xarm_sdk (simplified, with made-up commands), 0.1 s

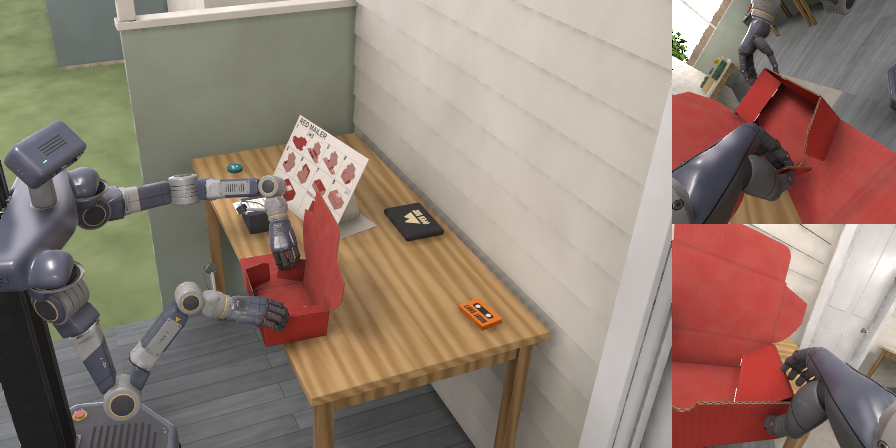R 572 -143 858, 46 28 -84, 88 -27 40, 65, tips 16 8 125, 23 90 125, 4 85 125, -13 81 122, -28 83 109. L 623 124 841, 17 2 -99, 3 100 2, 1, tips 15 -35 124, 21 -50 124, 4 -51 125, -13 -53 122, -28 -53 110. Base. Camera 547 -1662 2085, 11 84 -52, 99 -13 0
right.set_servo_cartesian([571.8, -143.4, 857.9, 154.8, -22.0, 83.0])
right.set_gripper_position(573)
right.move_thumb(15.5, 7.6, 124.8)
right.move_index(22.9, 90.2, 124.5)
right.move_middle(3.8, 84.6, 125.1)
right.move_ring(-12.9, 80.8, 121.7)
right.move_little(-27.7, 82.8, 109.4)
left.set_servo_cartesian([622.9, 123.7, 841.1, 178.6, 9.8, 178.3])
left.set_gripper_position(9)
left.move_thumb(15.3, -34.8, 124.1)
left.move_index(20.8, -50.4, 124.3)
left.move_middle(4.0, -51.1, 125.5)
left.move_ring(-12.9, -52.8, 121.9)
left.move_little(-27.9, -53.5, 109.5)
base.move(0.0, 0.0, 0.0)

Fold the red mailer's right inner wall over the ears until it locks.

right.set_servo_cartesian([573.0, -143.1, 849.1, 156.3, -21.8, 82.3])
right.set_gripper_position(443)
right.move_thumb(15.1, 12.9, 124.1)
right.move_index(21.3, 81.3, 125.0)
right.move_middle(3.7, 84.4, 125.1)
right.move_ring(-13.0, 80.6, 121.6)
left.set_servo_cartesian([623.8, 123.9, 840.4, 178.6, 9.7, 178.4])
left.set_gripper_position(0)
left.move_thumb(21.3, -76.8, 100.1)
left.move_index(18.8, -32.4, 113.3)
left.move_middle(4.9, -38.1, 117.4)
left.move_ring(-11.9, -45.8, 118.9)
left.move_little(-26.9, -50.5, 108.5)
base.move(0.0, -0.1, 0.0)
